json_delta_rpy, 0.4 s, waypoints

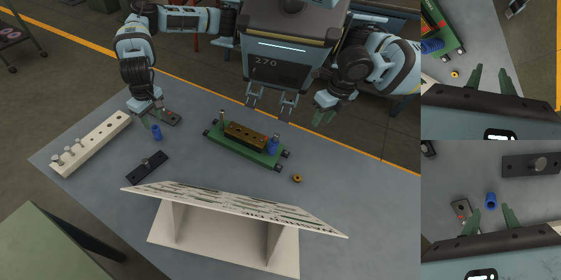R 567 -346 98, 0 0 -100, 98 -19 0, 47. L 385 198 131, 0 0 -100, -67 74 0, 37. Base. Camera 961 49 650, -56 -25 -79, -38 92 -2

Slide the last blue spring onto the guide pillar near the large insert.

{"right": {"position": {"x": 1.2, "y": 0.4, "z": -42.0}}, "left": {"position": {"x": 0.4, "y": 0.1, "z": -0.2}, "rotation": {"roll": 0.1, "pitch": 0.1, "yaw": 0.0}}, "base": {"forward": 0.2, "left": 0.0, "turn_left": 0.0}}
